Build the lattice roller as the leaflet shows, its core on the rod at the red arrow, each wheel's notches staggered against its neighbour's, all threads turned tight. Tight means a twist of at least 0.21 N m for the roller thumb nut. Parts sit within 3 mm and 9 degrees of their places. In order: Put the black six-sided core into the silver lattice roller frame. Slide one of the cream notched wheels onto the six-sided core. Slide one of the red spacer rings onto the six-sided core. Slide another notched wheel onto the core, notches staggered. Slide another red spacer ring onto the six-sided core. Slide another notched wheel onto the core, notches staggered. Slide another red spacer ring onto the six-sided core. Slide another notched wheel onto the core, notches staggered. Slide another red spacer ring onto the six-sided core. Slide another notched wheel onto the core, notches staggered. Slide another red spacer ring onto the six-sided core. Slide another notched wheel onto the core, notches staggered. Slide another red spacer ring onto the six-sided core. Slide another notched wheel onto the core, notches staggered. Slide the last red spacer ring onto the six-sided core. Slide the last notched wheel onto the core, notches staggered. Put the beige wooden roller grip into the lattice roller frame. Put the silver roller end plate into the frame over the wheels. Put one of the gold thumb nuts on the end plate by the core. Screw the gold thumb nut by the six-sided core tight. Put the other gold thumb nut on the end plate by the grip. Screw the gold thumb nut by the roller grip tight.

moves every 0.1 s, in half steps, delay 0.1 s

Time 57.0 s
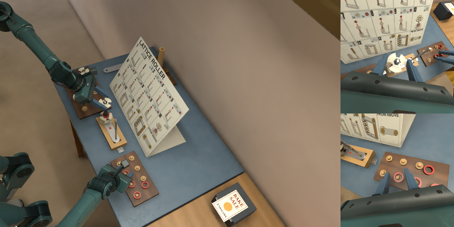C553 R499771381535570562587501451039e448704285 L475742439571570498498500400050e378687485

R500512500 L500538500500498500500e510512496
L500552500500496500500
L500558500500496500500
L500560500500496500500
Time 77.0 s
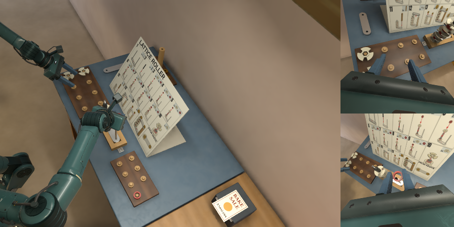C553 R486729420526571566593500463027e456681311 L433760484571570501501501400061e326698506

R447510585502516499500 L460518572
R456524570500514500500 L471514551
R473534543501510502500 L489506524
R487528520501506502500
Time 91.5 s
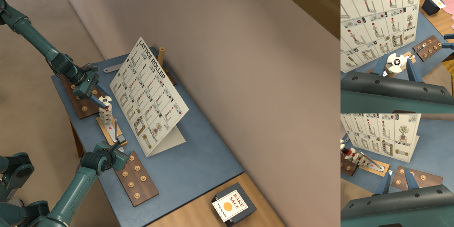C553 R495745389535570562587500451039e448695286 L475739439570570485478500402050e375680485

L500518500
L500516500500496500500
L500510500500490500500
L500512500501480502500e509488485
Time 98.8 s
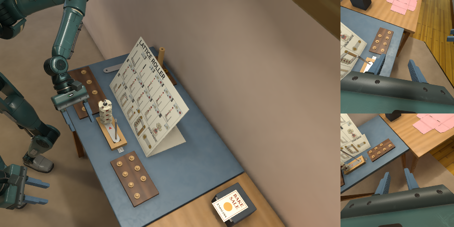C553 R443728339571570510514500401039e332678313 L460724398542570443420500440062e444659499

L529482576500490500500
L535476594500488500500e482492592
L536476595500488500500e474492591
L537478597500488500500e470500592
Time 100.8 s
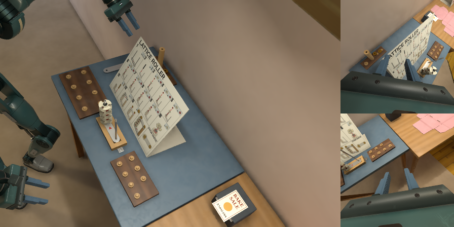C553 R443728339571570510514500401039e332678313 L497700500563570466453500412042e408686565

L541486597500488500500
L547504591500486500500
L554526579500484500500
L560552555502486499500
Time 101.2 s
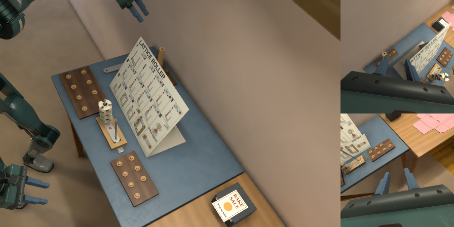C553 R443728339571570510514500401039e332678313 L507699524566570473463499407042e406688566

L560574531502488499500
L556586510502492499500
L552590496500494500500
L549594488500494500500
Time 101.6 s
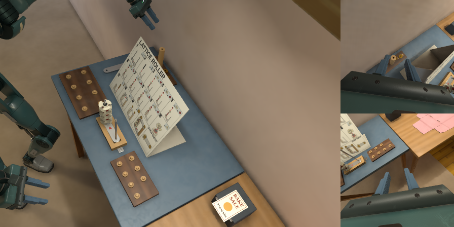C553 R443728339571570510514500401039e332678313 L520715530568570479470500405042e410687564

L548594487502494499500
L541584486499494498500
L533566489499494498500
L519538493
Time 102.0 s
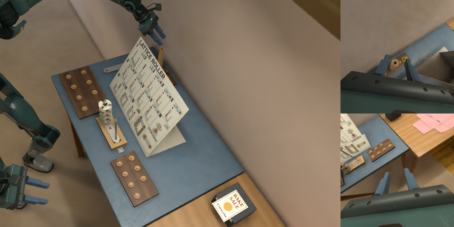C553 R443728339571570510514500401039e332678313 L530734529569570482475500403042e419685558

L506512494
hold
hold
hold
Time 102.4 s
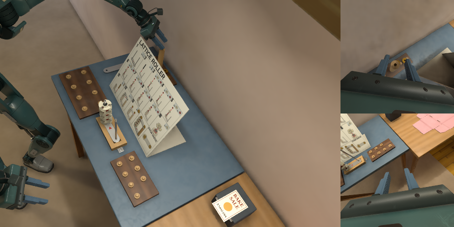C553 R443728339571570510514500401039e332678313 L531737528569570483475501403042e421686556

hold
hold
L501500497
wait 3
L501522502
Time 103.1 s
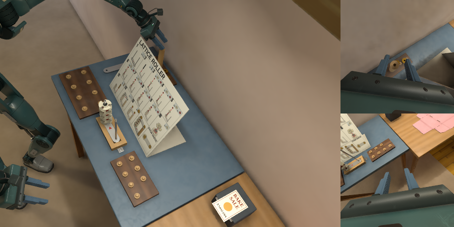C553 R443728339571570510514500401039e332678313 L531737527569570483475501403042e422685556

L502548503
L501562502
L501566502
L499568503
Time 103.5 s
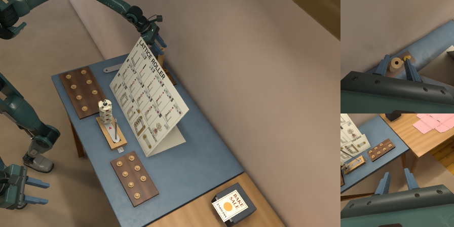C553 R443728339571570510514500401039e332678313 L532747528569570483475501403042e423687555

L500568500
L500568500
L499562498e516514483
L498548501e517512485
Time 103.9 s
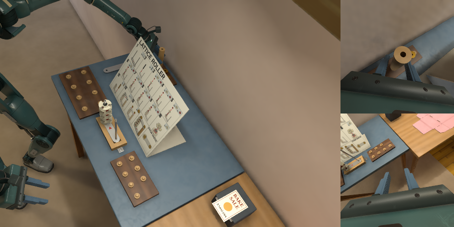C553 R443728339571570510514500401039e332678313 L532763528569570483475501403042e427691552

L500532500
L500518500
hold
hold
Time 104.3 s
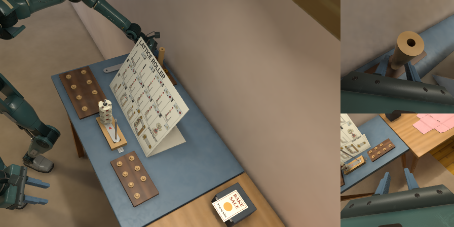C553 R443728339571570510514500401039e332678313 L532769528569570483475501403042e429694549

hold
L500500500500500500460
L500500500500500500460
L500500500500500500460
hold
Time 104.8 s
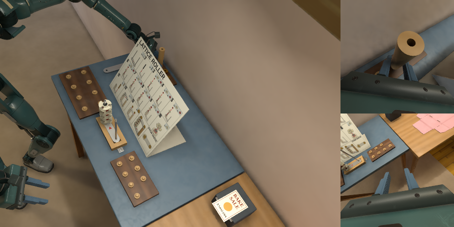C553 R443728339571570510514500401039e332678313 L532769528570570483475501403028e429694549

hold
hold
L500488500
L500464500
L492444503
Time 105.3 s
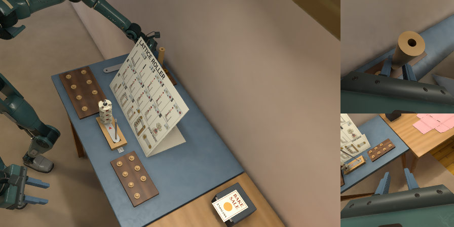C553 R443728339571570510514500401039e332678313 L532768528569570483475501403027e429693549

L479436504
L459436507
L435436512498498501500
L418438516
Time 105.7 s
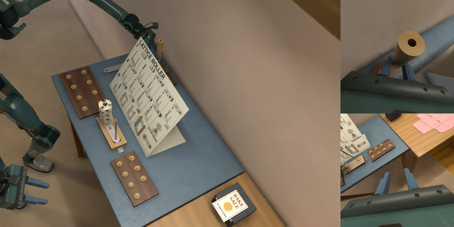C553 R443728339571570510514500401039e332678313 L527755529569570483475501403027e421689556

L413440516500498500500
L415442515501498502500
L417442514499498503500e417524533
L417440507498496501500e419524525
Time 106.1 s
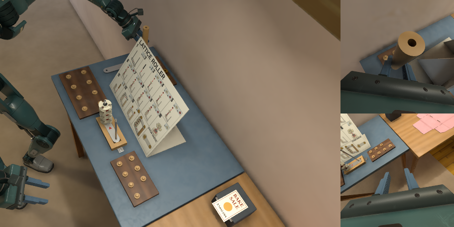C553 R443728339571570510514500401039e332678313 L508741532570570485478501402027e400694568

L416442494500494500500
L425448467500494500500
L440460438501492502500
L462472416501490502500
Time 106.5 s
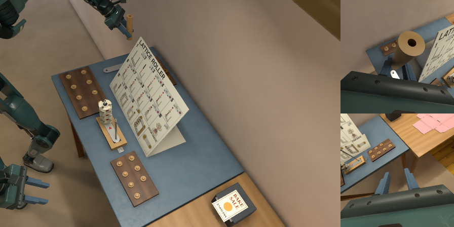C553 R443728339571570510514500401039e332677313 L490728530570570487482500402027e386699572

L478486401498490501500
L491496395498490501500
L497500396500490500500
L498500395500490500500
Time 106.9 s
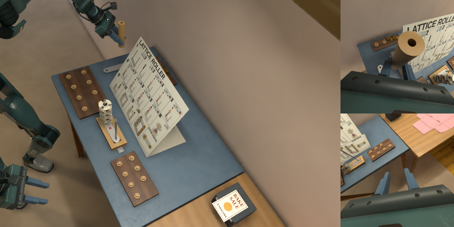C553 R443728339571570510514500401039e332677313 L485724509571570493490500400027e397693569

L497500393500490500500
L498500395500490500500
L498500398498490501500e595456417
L499498397498490501500
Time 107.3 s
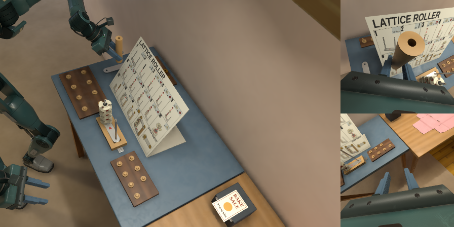C553 R443728339571570510514500401039e333677313 L485724485571570499498500400027e420685557

L498498395500490500500
L497500396500490500500
L498500398500490500500
L497500396500490500500e547480379
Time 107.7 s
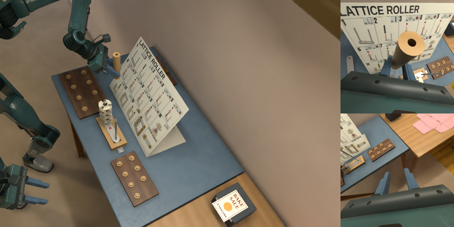C553 R443728339571570510514500401039e332678313 L485724462571570504506500400027e439677534

L497500396500490500500e534474380
L498498398500490500500e522480380
L498498398497490499500e512492384
L498500395497492499500
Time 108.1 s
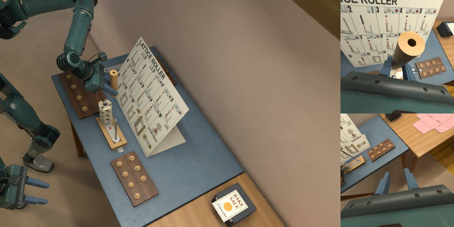C553 R443728339571570510514500401039e332678313 L484724439570571510514500401027e447673507

L498500395500492500500
L498500398500490500500
L497502401500490500500
L499508418499494498500
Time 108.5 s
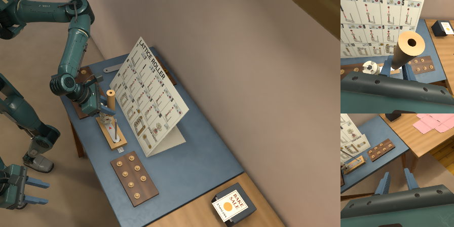C553 R443728339571570510514500401039e332678313 L484725416568571515522499403027e447674482

L499522446499496498500
L501522471
hold
hold
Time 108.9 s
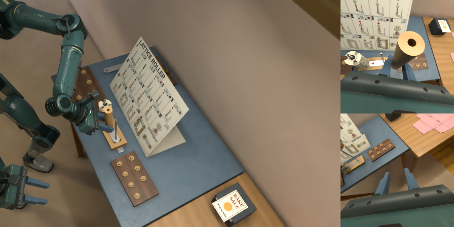C553 R443728339571570510514500401039e332678313 L484728402568571518526499404027e443678467

L501500502
hold
L502500511
L509500530
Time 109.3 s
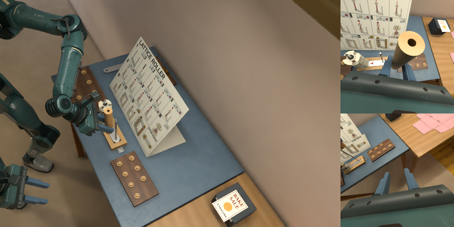C553 R443728339571570510514500401039e332678313 L484729402568571518526499403027e443678467

L513500544500498500500
L514500553
L513502548
L512504542
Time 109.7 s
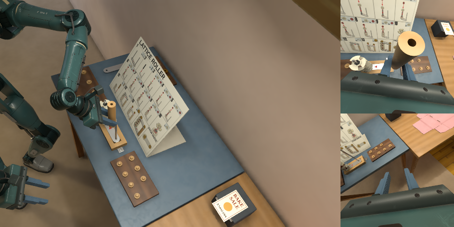C553 R443728339571570510514500401039e332678313 L486729411568571518527499404027e446677475

L509508530
L504514514
L500518504e501502497
L500516500
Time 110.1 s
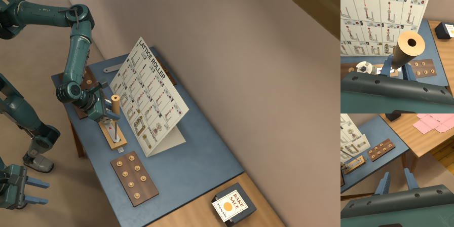C553 R443728339571570510514500401039e332678313 L488730418568571518527499404027e448678481

L500518500
L500526500
L500522500
hold
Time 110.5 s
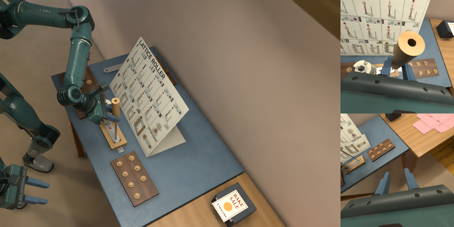C553 R443728339571570510514500401039e332678313 L488735418568571518527499404027e448679481

hold
hold
hold
L500526500
L499552498
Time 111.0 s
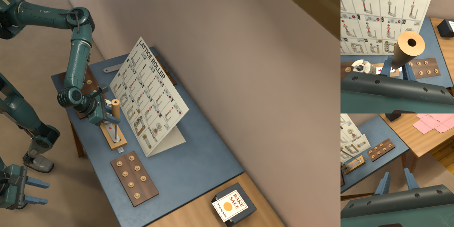C553 R443728339571570510514500401039e332678313 L488736418568571518527499404027e448680481

L499564498
L500566500
L498568501
L500566500
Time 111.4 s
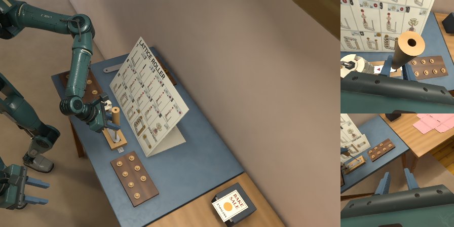C553 R443728339571570510514500401039e332678313 L488749418568571519527499404027e448687479

L500566500
L499560498
L498548501
L498532501
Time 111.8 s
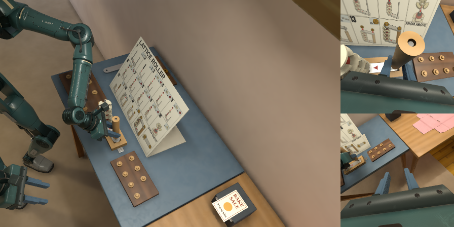C553 R443728339571570510514500401039e332678313 L488764418568571519527499404027e448696477

L500516500
hold
hold
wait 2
L500498500500500500517
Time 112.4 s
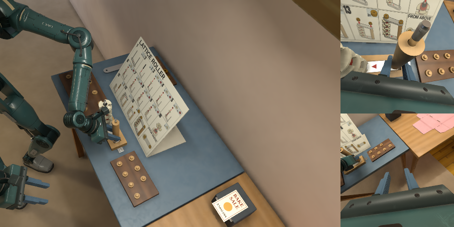C553 R443728339571570510514500401039e332678313 L488768418568571518527499404027e447698476

hold
hold
hold
L486498497
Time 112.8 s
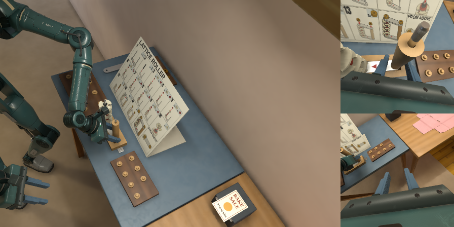C553 R443728339571570510514500401039e332678313 L488768418568571518527499404044e447698476

L464492492e498490489
L444486485
L436482484
L435468494499500503500
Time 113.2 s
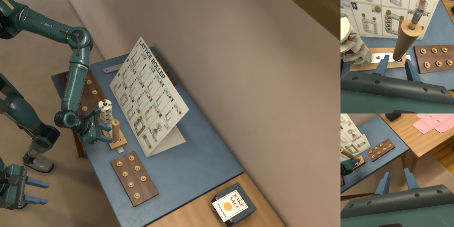C553 R443728339571570510514500401039e332678313 L479766415568571518527499404044e447697474

L440446514499498506500
L449430532498496508500
L456422539499496510500
L459420544497496511500
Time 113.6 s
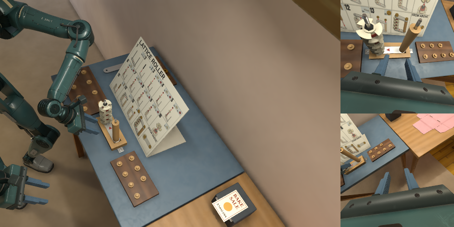C553 R443728339571570510514500401039e332678313 L466753419565574518528499404044e448691477

L462420549497496511500e504434547
L466426559497494511500e499422555
L468432569497492514500e493422568
L474446580496492519500e490442586
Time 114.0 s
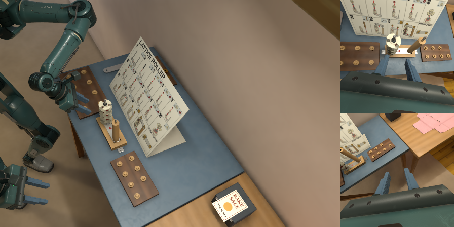C553 R443728339571570510514500401039e332678313 L458736430558580517531498405044e449677488

L482458589494494520500
L489472596494494520500
L496486599494492520500
L502494602494492520500
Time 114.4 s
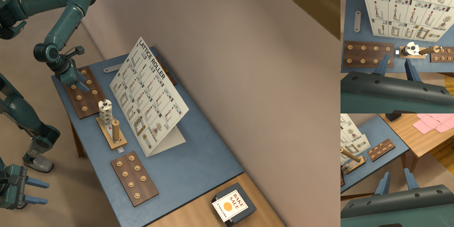C553 R443728339571570510514500401039e332678313 L454728450545588515535498406044e446670511

L504498601494492520500
L504502601494492520500
L504502601494492520500
L507506599493492519500e429530598
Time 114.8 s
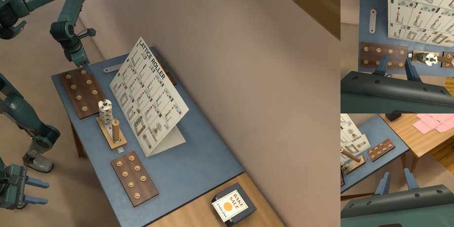C553 R443728339571570510514500401039e332678313 L454728470532594513540499408044e436676538

L512514599493494519500
L518526593492494517500
L523538587493494516500
L529550581495494515500
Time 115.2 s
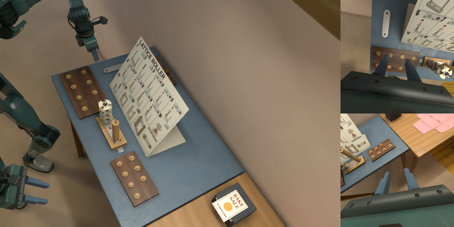C553 R443728339571570510514500401039e332678313 L457732494517598507545498411044e419684557

L534560570496494512500
L537568564496496509500
L539572556495498508500
L542576552495496508500
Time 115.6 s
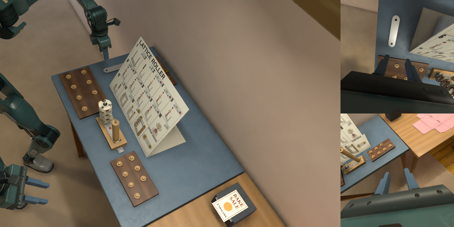C553 R443728339571570510514500401039e332678313 L465746510507600504548500413044e411689563

L542576549497496507500
L539570544497498507500
L532560537496498505500
L522542524
